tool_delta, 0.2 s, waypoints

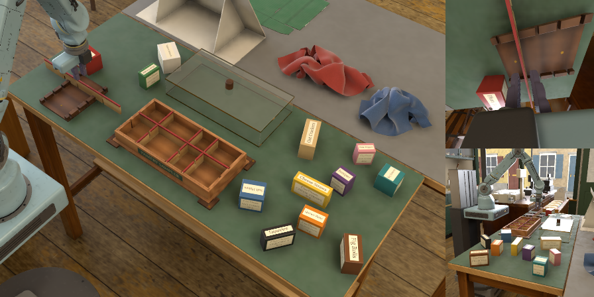R -382 1139 1245, 0 100 0, -61 0 -79, 16. Base. Camera 1219, 2 76 64, 100 -3 0

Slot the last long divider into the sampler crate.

R498499510500500500500
